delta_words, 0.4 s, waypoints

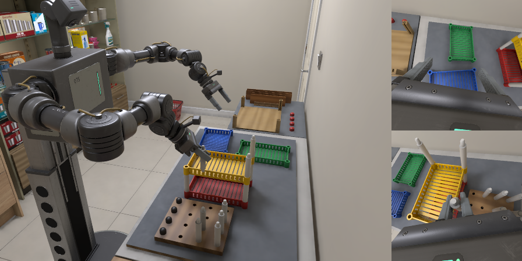R 33 551 904, 70 71 10, 15 -1 -99, 18. L 135 544 1390, 63 71 -33, -46 0 -89, 110. Base. Camera 781, 0 45 90, 100 1 0

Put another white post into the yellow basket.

R left 19 up 12 away 139 ccw 20 close 18 L right 0 B500500500
